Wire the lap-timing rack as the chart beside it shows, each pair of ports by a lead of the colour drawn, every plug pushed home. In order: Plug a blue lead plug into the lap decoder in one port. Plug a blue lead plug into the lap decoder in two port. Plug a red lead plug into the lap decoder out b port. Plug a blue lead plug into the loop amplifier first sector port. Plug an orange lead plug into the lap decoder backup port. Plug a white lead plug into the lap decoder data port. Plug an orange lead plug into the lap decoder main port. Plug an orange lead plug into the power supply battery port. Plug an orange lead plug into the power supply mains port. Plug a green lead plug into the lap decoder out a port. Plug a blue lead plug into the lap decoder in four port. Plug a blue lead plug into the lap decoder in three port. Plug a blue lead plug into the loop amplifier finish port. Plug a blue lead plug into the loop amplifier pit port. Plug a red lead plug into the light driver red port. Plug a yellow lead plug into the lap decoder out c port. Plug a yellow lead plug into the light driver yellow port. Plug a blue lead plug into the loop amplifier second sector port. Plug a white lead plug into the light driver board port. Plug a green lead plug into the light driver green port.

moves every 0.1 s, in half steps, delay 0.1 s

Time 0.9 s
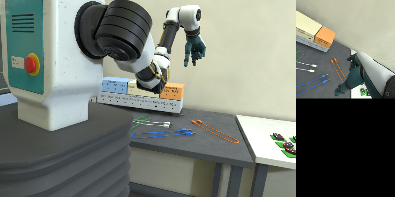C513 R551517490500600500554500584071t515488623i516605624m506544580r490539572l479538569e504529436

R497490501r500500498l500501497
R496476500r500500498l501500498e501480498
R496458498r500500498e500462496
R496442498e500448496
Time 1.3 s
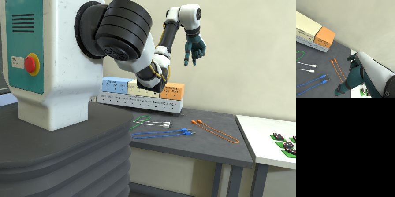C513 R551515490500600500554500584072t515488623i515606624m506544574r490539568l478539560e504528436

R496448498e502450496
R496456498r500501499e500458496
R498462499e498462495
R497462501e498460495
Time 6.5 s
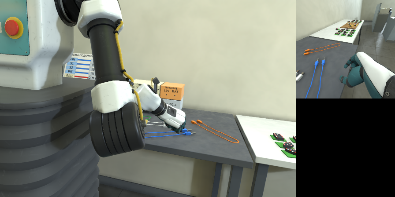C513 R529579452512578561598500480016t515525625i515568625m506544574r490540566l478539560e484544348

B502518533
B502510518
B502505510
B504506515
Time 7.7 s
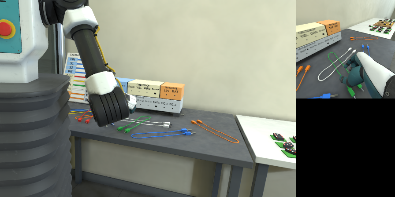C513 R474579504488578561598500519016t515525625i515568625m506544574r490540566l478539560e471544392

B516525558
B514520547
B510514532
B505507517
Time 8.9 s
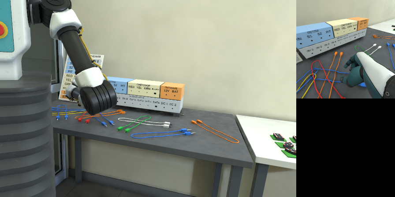C513 R440579524476578557592500539016t515525625i515568625m506544574r490540566l478539560e460544413

R494494503500498500500
R462476520504490502500
R428456536507478504500
R410448540507460504500
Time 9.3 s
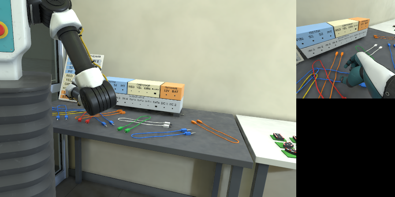C513 R439578524475578557592500540016t515525625i515568625m506544574r490540566l478539560e458545414

R410450536507446504500
R413458522508440506500
R413466506507436508500
R413478485505436507500
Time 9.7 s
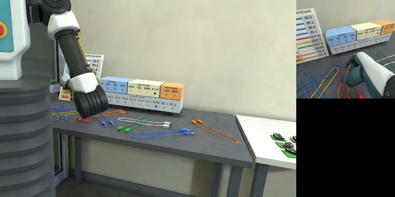C513 R418567532453574549572499569016t515525625i515568625m506544574r490540566l478539560e453549419

R414486470503436506500
R419498452501434507500
R425508437501434507500
R436518425501436507500
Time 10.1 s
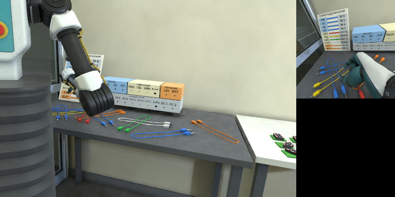C513 R400564526433570524533500594016t515525625i515568625m506544574r490540566l478539560e458546420

R446524419500436504500
R461530416498434504500
R475532419497436501500
R498534428498436499500
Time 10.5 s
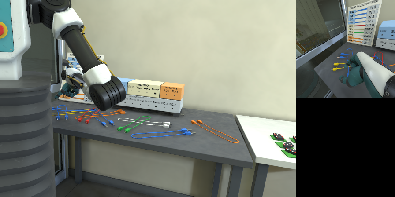C513 R389568511426567496494499600016t515525625i515568625m506544574r490540566l478539560e469539420

R513532441498438499500
R530526461498444499500
R541520479499452497500
R550514491500454496500
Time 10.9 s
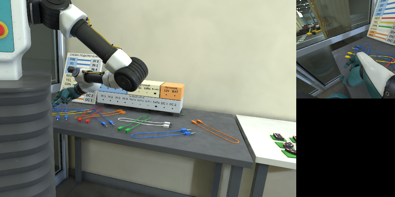C513 R391575496437568462448499585016t515525625i515568625m506544574r490540566l478539560e487523436

R559510504501456494500
R564504516503460495500
R571500524502460496500
R584498534504458497500
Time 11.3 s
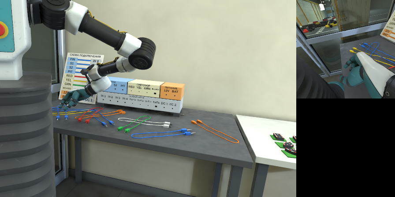C513 R404578495453570446424500566016t515525625i515568625m506544574r490540566l478539560e493506456

R595496544505458496500
R598496550505460496500
R597498552505462496500
R596504554506468497500
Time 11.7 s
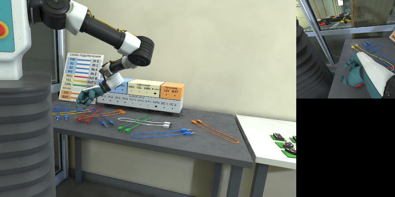C513 R421578502470573439410500544016t515525625i515568625m506544574r490540566l478539560e491507463

R596510554506472497500
R599514553506474497500
R596522549505478496500
R588540538505488496500
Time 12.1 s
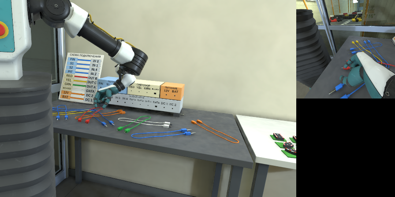C513 R442579513484576437403499523016t515525625i515568625m506544574r490540566l478539560e483517468

R575550525504496497500
R544534507
R514512499
R502500496500498496500
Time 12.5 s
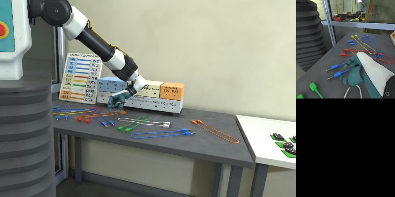C513 R460587521488578439401498517016t515525625i515568625m506544574r490540566l478539560e473524477

hold
R497498496
hold
hold
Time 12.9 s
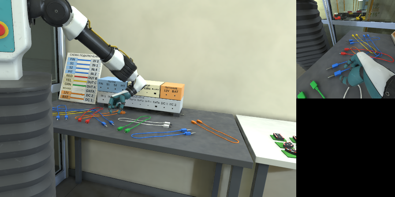C513 R461588521490579439401500516016t515525625i515568625m506544574r490540566l478539560e473524477

R497496496
R496494495
hold
hold
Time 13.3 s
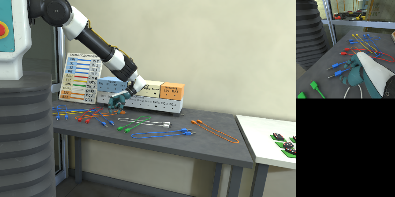C513 R461588521490578439401500516016t515525625i515568625m506544574r490540566l478539560e473524476

R497498496
R491508486502496501500
R486518475502490501500
R484522466500488500500
R483524468500490500500
